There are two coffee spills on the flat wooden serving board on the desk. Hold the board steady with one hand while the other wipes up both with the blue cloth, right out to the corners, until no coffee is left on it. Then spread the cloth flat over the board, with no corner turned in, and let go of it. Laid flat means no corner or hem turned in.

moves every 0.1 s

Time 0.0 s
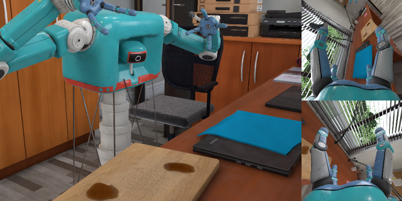C516 R478500465576507435441464427126t500427623i572500623m500572623r428500623e383542490 L552524587476507403406521525126t500573623i573500623m500427623r427500623e573556700

R499499500 L500499500
R500501500e502505499 L500501500
R500505500e508514496 L500505500e500509499
R500512500e512524495 L500511500e500516498
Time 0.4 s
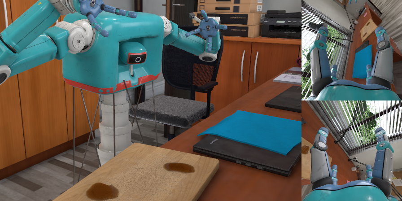C516 R478502465576507435441464427126t500427623i572500623m500572623r428500623e384545489 L553526587476507403406521525126t500573623i573500623m500427623r427500623e573558700

R500518500e512530495 L500517500e501522498
R500522500e512534495 L500523500e501526499
R500526500e512538497 L500527500e499529499
R500526500e511535498 L500525500e499528499
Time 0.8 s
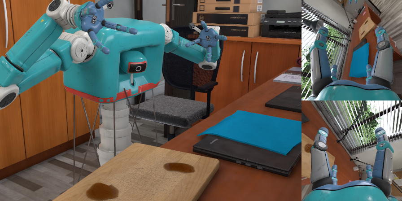C516 R479511465576507435441464427126t500427623i572500623m500572623r428500623e389559488 L553535587476507403406521525126t500573623i573500623m500427623r427500623e573569699

R500522500500500500500e504526499 L499522501e501525499
R499521500e488512504 L499521501500500501500e502524499
R499521500e475499510 L500521500e503524498
R499521500e467488516 L499522500e502525498
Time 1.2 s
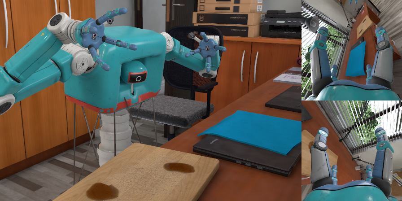C516 R478522465576508435441464427126t500427623i572500623m500572623r428500623e385566490 L553546587476507403405520525126t500573623i573500623m500427623r427500623e574580699

R501521500500500501500e472486516 L499521500e502527496
R503523499501500501500e485496509 L500520501e501530493
R506527497501500502500e496510503 L502522499501500500500e501532493
R506529496501500502500e501517499 L503526498502500501500e500529496
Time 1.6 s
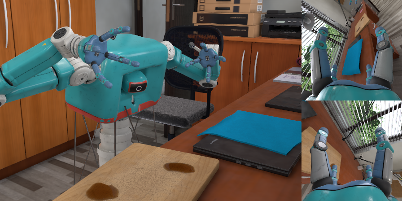C516 R480535464576510435442463427126t500427623i572500623m500572623r428500623e378564494 L553557586476508403405520525126t500573623i573500623m500427623r427500623e574593697

R505528497502500502500e503519498 L503526498501500502500e500525498
R505527497502500502500e503519498 L503526498501500502500e501525499
R506526496501500502500e504519497 L504527497502500502500e502524499
R505523497501500502500e504518497 L503523497501500502500e503522498
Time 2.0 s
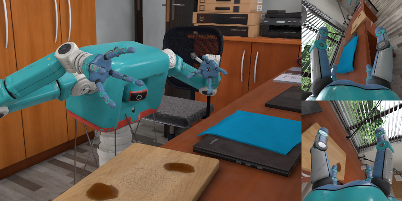C516 R483545462575514436443463426126t500427623i572500623m500572623r428500623e379573493 L555568585475509404405516526126t500573623i573500623m500427623r427500623e575603696

R503516498501500502500e504515497 L502515499501500502500e505517497
R501507499 L501506500e504509498
hold
hold
